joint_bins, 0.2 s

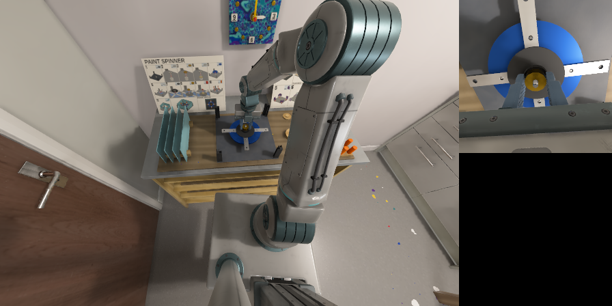R joints 1 23 17 117 -10 42 20, 486 100 89, 0 0 -100, 4 -100 0, 30. Torso joints 515. Base. Camera -9 153 661, 51 3 -86, 5 -100 0

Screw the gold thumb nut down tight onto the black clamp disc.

112 127 109 128 139 127 196 60 128 128 128 128
